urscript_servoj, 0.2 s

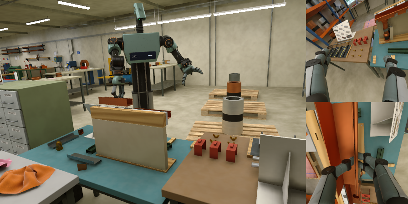R joints 47 -1 61 -7 -101 -139, 666 -253 347, 12 -10 -99, -73 66 -16, 0, tips 0 -10 143, 12 4 144, -12 3 145. L joints -15 36 130 16 -42 76, 537 288 426, 91 -14 -39, -34 -79 -51, 126, tips 0 75 145, 12 -74 147, -12 -74 147. Torso joints 878. Base. Camera 1943 -263 614, -96 17 -23, 19 98 -6
servoj([0.8201, -0.0163, 1.0678, -0.1184, -1.7641, -2.4251]) # right
rq_move(255) # right
set_thumb([0.000, -0.010, 0.143]) # right
set_index([0.012, 0.004, 0.144]) # right
set_middle([-0.012, 0.003, 0.145]) # right
servoj([-0.2698, 0.6198, 2.2663, 0.2861, -0.7409, 1.3291]) # left
rq_move(0) # left
set_thumb([0.000, 0.075, 0.145]) # left
set_index([0.012, -0.074, 0.147]) # left
set_middle([-0.012, -0.074, 0.147]) # left
set_torso([0.878])
set_base([0.000, 0.000, 0.0000])

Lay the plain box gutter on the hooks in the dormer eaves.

servoj([0.8540, -0.0281, 0.9466, -0.1261, -1.6879, -2.4626]) # right
set_thumb([0.000, 0.009, 0.133]) # right
set_index([0.012, -0.011, 0.137]) # right
set_middle([-0.012, -0.013, 0.136]) # right
servoj([-0.2722, 0.6225, 2.2683, 0.2851, -0.7394, 1.3321]) # left
set_base([0.000, 0.000, 0.0002])
